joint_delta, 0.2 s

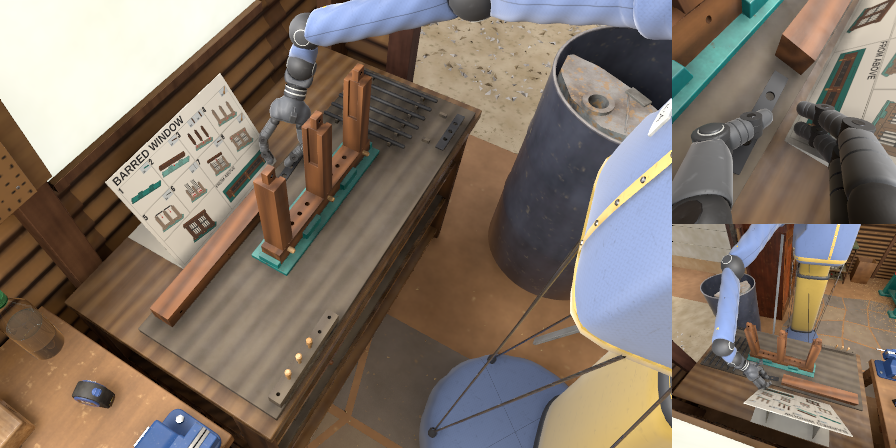R joints 58 31 -79 45 -59 20 73, 902 -262 51, 3 57 -82, 90 34 27, 29, tips 0 -26 176, 15 26 178, -15 25 178. Torso joints 931. Base. Camera 345 604 1239, 22 -51 -83, -91 -41 0

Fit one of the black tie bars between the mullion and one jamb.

R500511507524496491509501t500499500i500500500m500501499 B500500500
